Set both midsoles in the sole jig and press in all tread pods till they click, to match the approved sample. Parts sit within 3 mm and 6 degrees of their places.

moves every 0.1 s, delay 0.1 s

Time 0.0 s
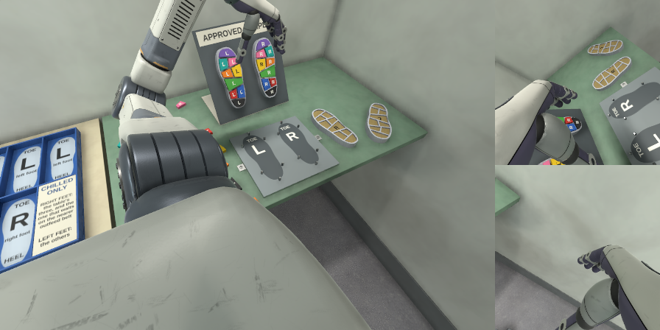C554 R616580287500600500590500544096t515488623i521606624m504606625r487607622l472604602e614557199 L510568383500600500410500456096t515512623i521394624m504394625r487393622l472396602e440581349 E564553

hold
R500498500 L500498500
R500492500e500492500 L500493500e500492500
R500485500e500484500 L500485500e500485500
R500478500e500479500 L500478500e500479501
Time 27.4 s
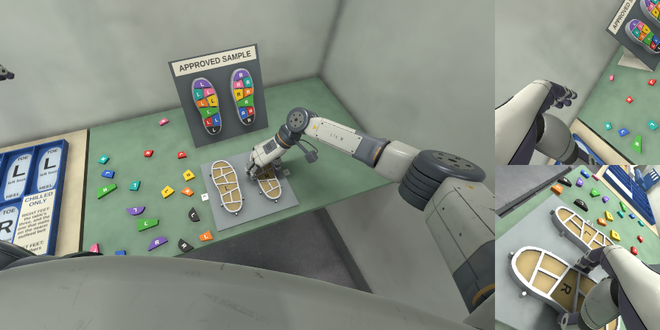C558 R516661341498600499406498467065t516506624i523585626m506587625r490542556l478542551e589590294 L381567327500600500483500401096t515512623i520394624m504407624r488401623l472398603e367580250 E510557

Lm502540454r502550450l507561465
Li498500500m502516467r501521456l504539454
Lr501505475l502510464
Lm500500496l500499488
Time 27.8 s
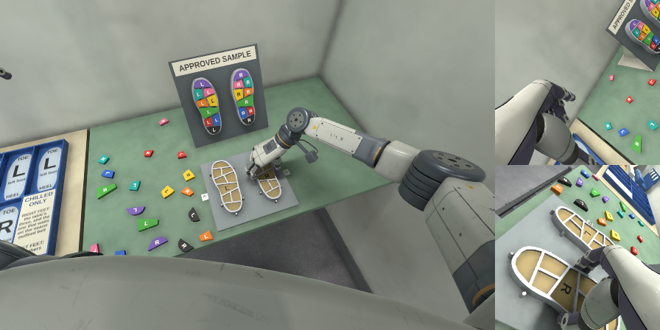C558 R516661341498600499406498467065t516506624i523585626m506587625r490542556l478542551e589590294 L381567327500600500483500401071t515512623i516395624m506456576r489460570l478462565e367580250 E510557

Rt499514500i500494500m499492499r500501500 Lr501500496l501500497
Rt500506500i500497500m500496500 Lm500500499l501500498
Rt500499500i500501500m500501500r500499500
Rt500498500i500503500m500503500r500499500
Rt500496500i500505500m500504500
Rt500491500i500511500m500510500r500499502l500499501 Ll500499499
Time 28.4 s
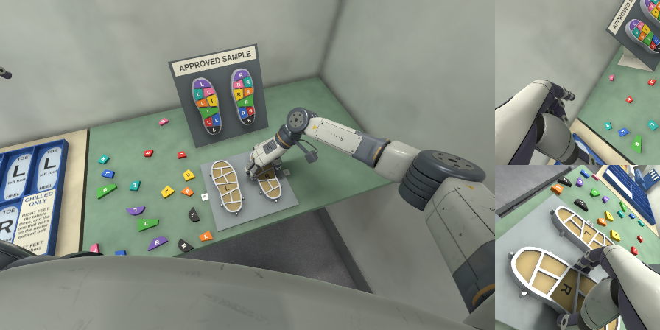C558 R516661341498600499406498467070t516503624i524587626m506589625r490542556l478542551e589590294 L381567327500600500483500401072t515512623i516395624m506456574r490460566l479462560e367580250 E510557

Rm500508500r500499506l500499503
Rt500495500r500499506l500499503
Rm500501500l501499506
R500491500t500501500r500500502l501499505
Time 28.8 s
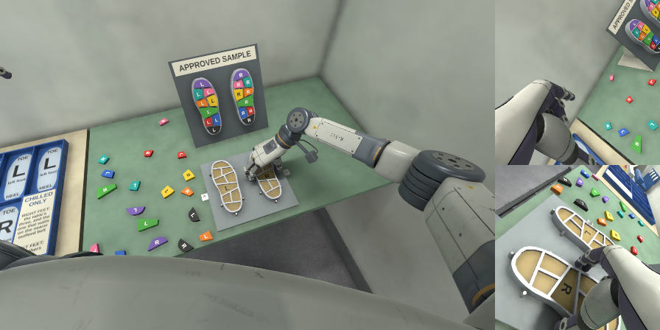C558 R516661341498600499406498467087t515495624i524597626m506598625r490541561l478541554e589590294 L381567327500600500483500401072t515512623i516395624m506456574r490460566l479461560e367580250 E510557

R500479500r500500502
R502473498r500500502
R505476495r500500502l500500501
R516477486r500500502
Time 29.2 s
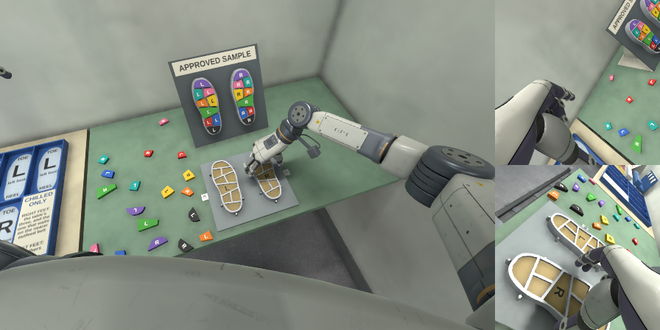C558 R517653340498600499406498467086t515496624i524598626m506598626r490541564l479540559e593586294 L381567327500600500483500401072t515512623i516395624m506456574r490460566l479461560e367580250 E510557

R528475474l500499501
R538476465
R542480462500500500500
R542484461
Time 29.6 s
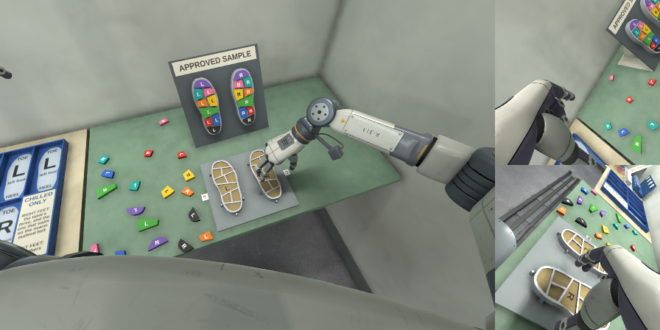C558 R527644330498600499406498467086t515496624i524598626m506598626r490540566l478539560e607582287 L381567327500600500483500401072t515512623i516395624m506456574r490460566l479461560e367580250 E510557

R542485461
R542485461500499499500
R542485461
R540486464
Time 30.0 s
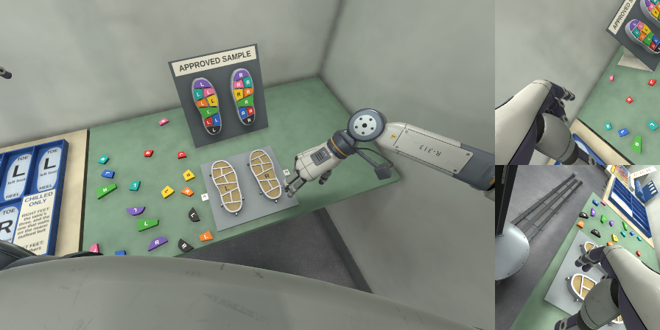C558 R545637314499600500406499467086t515496624i524598626m506598626r490540566l478539560e625576271 L381567327500600500483500401072t515512623i516395624m506456574r490460566l479461560e367580250 E510557

R535488468
R526491476
R516495485
R508498494
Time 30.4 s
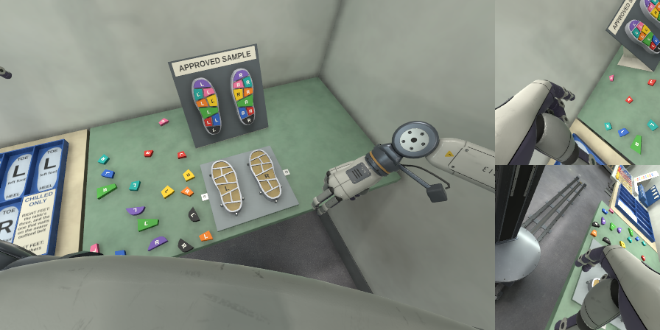C558 R559632300499600501406499467086t515496624i524598626m506598626r490540566l478539560e636570254 L381567327500600500483500401072t515512623i516395624m506456574r490460566l479461560e367580250 E510557

hold
hold
R500500500
hold
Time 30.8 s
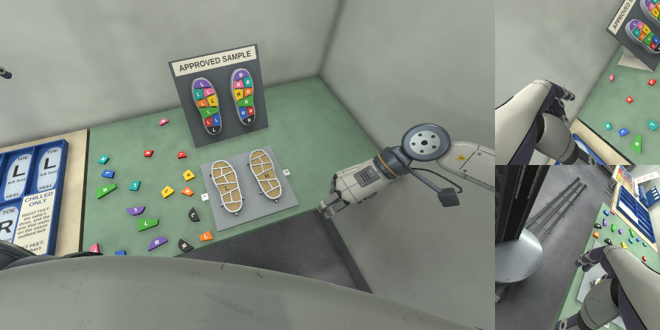C558 R562631299499600500406499467086t515496624i524598626m506598626r490540566l478539560e637569251 L381567327500600500483500401072t515512623i516395624m506456574r490460566l479461560e367580250 E510557

R500503500e500502501 L500503500e500503500
R500511500e500509501 L500511500e500511500
R500519500e500517500 L500519500e500519500
R500522500e500521500 L500522500e500522500
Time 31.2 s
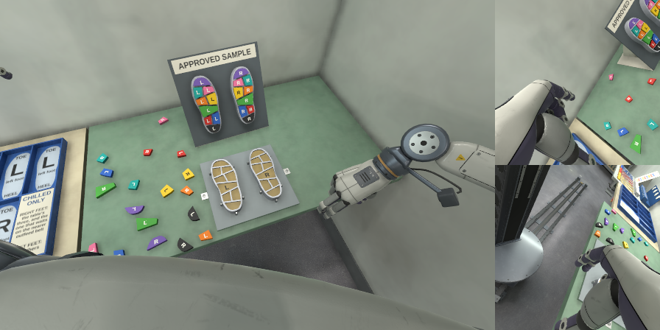C558 R562632299499600500406499466086t515496624i524598626m506598626r490540566l478539560e637569252 L381568327500600500483500401072t515512623i516395624m506456574r490460566l479461560e367580250 E510557

R500519500e500521500 L500519500e500520501
R500513500e500515500 L500513500e500514501
hold
L500501500
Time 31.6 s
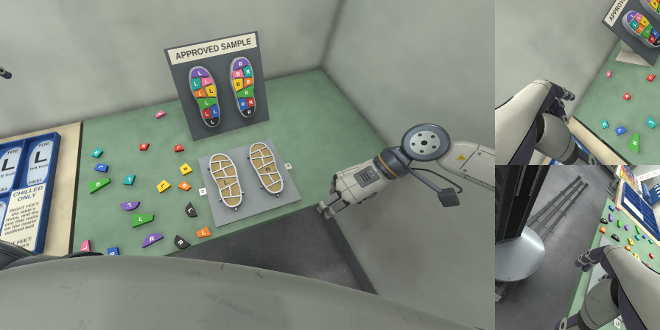C558 R562631299499600500406499466086t515496624i524598626m506598626r490540566l478539560e637569251 L381567327500600500483500401072t515512623i516395624m506456574r490460566l479461560e367580250 E510557

hold
R500501500
hold
L502502500500501500500t500492502i500507502
L507507500500506500500t500488501i500511501
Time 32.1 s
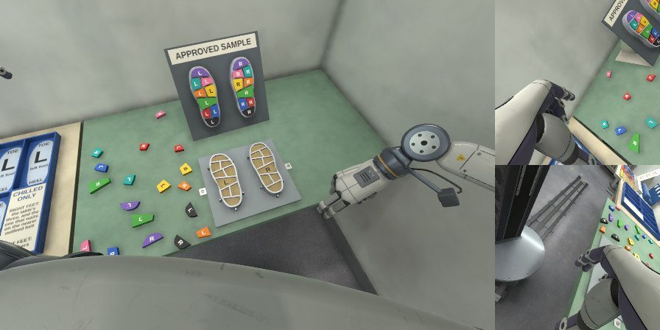C558 R562631299499600500406499467086t515496624i524598626m506598626r490540566l478539560e637569251 L381567327500600500483500401072t515512623i516395624m506456574r490460566l479461560e368580250 E510557

L516515499500513500500t500489501i500512501
L530526499500522500500t500489500i500512500
L541536499500530500500t500489500i500512500
L545540499500534500500t500488500i500512500
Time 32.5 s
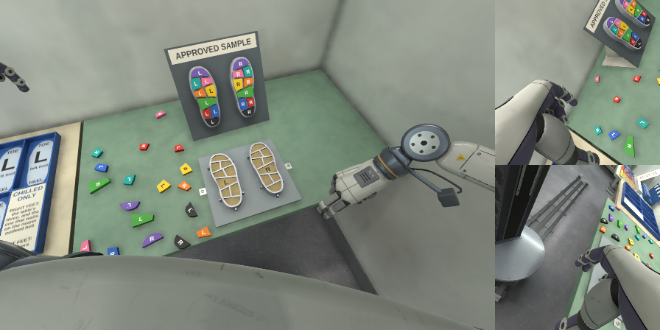C558 R562631299499600500406499466086t515496624i524598626m506598626r490540566l478539560e637569251 L388574326500600500465500406052t515499625i516408625m506456574r490460566l479461560e369584249 E510557

L546541499500535499500t500496500i500505500
L546540499500534499500t500497500i500503500e502505500
L545540499500534499500t500497500e499498503
L545540499500534500500
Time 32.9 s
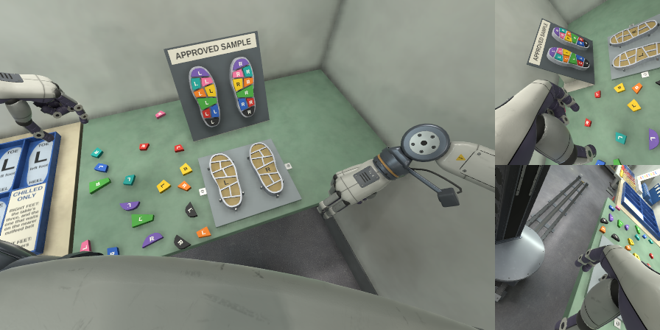C558 R562631299499600500406499466086t515496624i524598626m506598626r490540566l478539560e637569251 L410593326500600500420500440037t515490625i516419625m506456574r490460566l479461560e370587249 E510557

L545540500500534500500t500499500i500503500
L544539500500533499500t501487498i501515498m500500498r500500498l500500499
L542538499500532499500t500497500i500504500m501500500r499500500l500501500e506502530
L541537499501532499500t499501500i499496500m500500501e516520534
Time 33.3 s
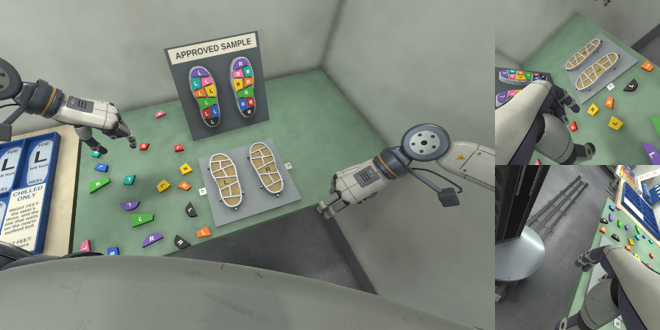C558 R562631299499600500406499466086t515496624i524598626m506598626r490540566l478539560e637569251 L429610325499600499401499485025t516482624i516428625m506456573r490460565l479461559e370584258 E510557

L542539500501533499500t499506501m500500501r500500501l500500501
L538543500500533500500
L533549499500533500500
L523550499500531500500
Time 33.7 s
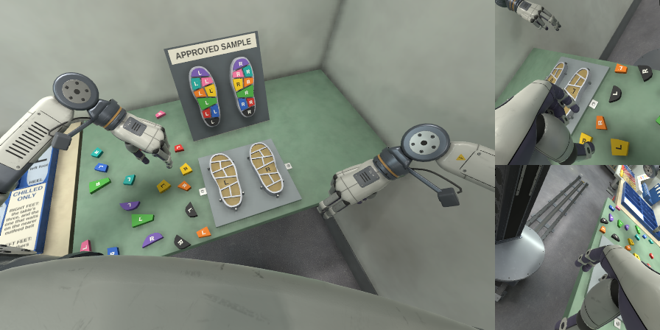C558 R562631299499600500406499466086t515496624i524598626m506598626r490540566l478539560e637569251 L446627325500600500406500533033t515486625i515420625m506456574r490460566l479461560e382597273 E510557

L515548499500529500500
L508536500500522500500
L503523500500513500500
L500511500500506500500
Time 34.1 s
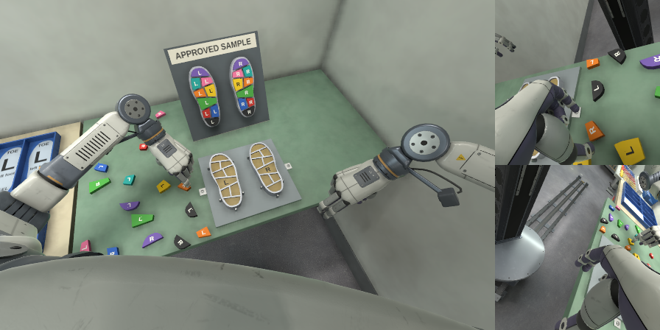C558 R562631299499600500406499466086t515496624i524598626m506598626r490540566l478539560e637569251 L452645325500600500424500565033t515486625i515420625m506456574r490460566l479461560e391604279 E510557

hold
L499500500
hold
hold
L501502500
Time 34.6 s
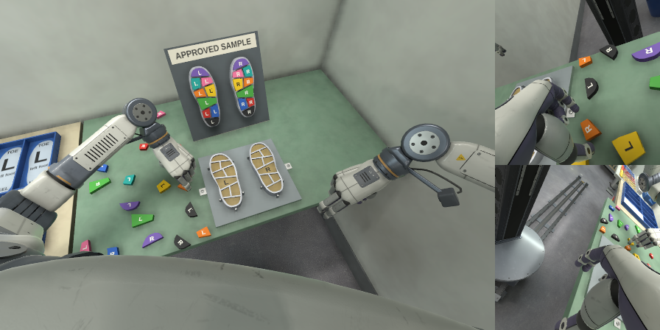C558 R562631299499600500406499466086t515496624i524598626m506598626r490540566l478539560e637569251 L452647325500600500426500568033t515486625i515420625m506456574r490460566l479461560e391604279 E510557

L501504500501500499500
L501506500
L501506500
L501506500
